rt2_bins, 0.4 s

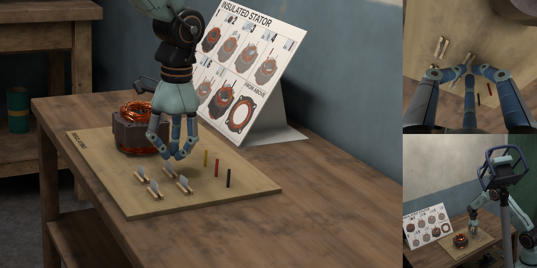R 492 191 862, 0 -1 -100, 97 23 0, 9, tips 0 -15 146, 10 6 146, -10 6 146. Base. Camera 269 -906 1349, 23 90 -37, 97 -22 5

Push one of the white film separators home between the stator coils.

0 127 127 121 128 128 128 232 128 128 128 128 128 128 128 128 128 128 128 128
